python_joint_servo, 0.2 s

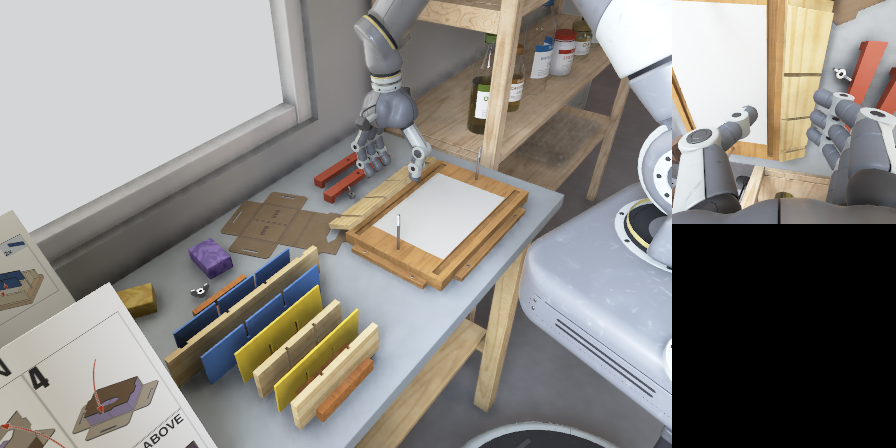R joints -2 43 -3 96 -15 56 -31, 609 -9 85, -11 -3 -99, 95 28 -12, 72, tips 0 -49 176, 30 47 178, 0 47 178, -30 47 178. Torso joints 805. Camera -114 569 675, 67 -39 -62, -55 -84 -6
arm.servo_j([-0.036, 0.744, -0.049, 1.677, -0.254, 0.973, -0.547])
arm.gripper.move(0.072)
arm.move_thumb(0.000, -0.049, 0.176)
arm.move_index(0.030, 0.047, 0.178)
arm.move_middle(0.000, 0.047, 0.178)
arm.move_ring(-0.030, 0.047, 0.178)
torso.move(0.805)

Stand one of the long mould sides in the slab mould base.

arm.servo_j([-0.045, 0.771, -0.056, 1.632, -0.274, 1.023, -0.553])
arm.move_thumb(0.000, -0.048, 0.176)
